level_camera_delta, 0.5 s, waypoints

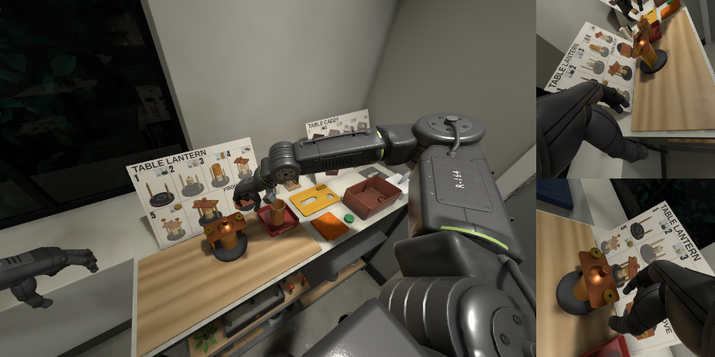R -59 403 352, 0 100 0, -94 0 34, 23, tips 12 15 104, 12 64 105, 5 37 61, -9 34 52, -19 33 48. L -392 388 139, 1 100 0, -49 0 -87, 60, tips 13 -3 105, 20 -76 105, 5 -76 105, -9 -34 55, -18 -33 50. Base. Camera 593, 0 64 77, 100 0 0

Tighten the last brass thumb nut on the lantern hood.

R610484474500502500501t499500500i500500500m500500502r500499503l500500500 L501500500500501500501t500500500i500500500m500500499r500500498l501499499 B500500500
